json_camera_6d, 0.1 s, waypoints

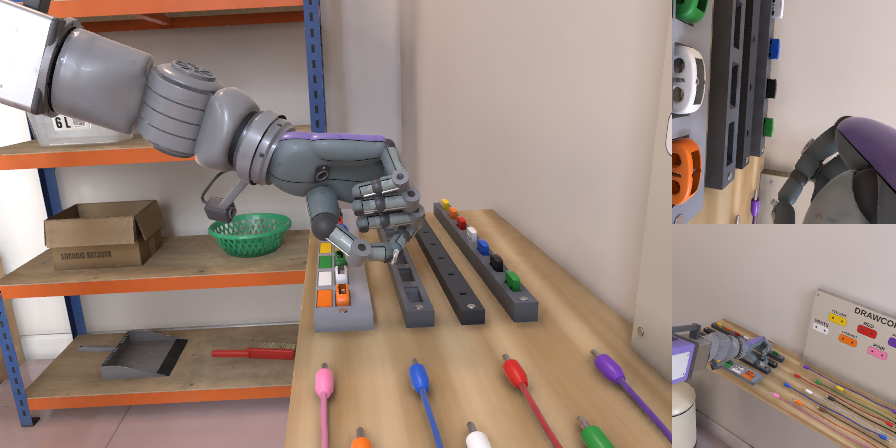R 52 29 425, 46 75 -47, 87 -27 42, 0, tips 18 40 104, 20 53 103, 7 34 78, -8 30 71, -17 31 63. Base. Camera 212, -5 -96 -28
{"arm": {"position": [0.052, 0.029, 0.425], "rotation": [-0.182, 0.602, 0.777, 0.868, -0.273, 0.415], "gripper": 0.000, "thumb": [0.018, 0.040, 0.104], "index": [0.020, 0.053, 0.103], "middle": [0.007, 0.034, 0.078], "ring": [-0.008, 0.030, 0.071], "little": [-0.017, 0.031, 0.063]}, "base": [0.000, 0.000, 0.000]}

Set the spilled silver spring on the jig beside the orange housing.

{"arm": {"position": [0.039, 0.025, 0.430], "rotation": [-0.176, 0.771, 0.612, 0.803, -0.248, 0.543], "gripper": 0.000, "thumb": [0.019, 0.042, 0.102], "index": [0.021, 0.051, 0.101], "middle": [0.007, 0.034, 0.078], "ring": [-0.008, 0.030, 0.070], "little": [-0.017, 0.031, 0.064]}, "base": [-0.001, 0.000, 0.000]}
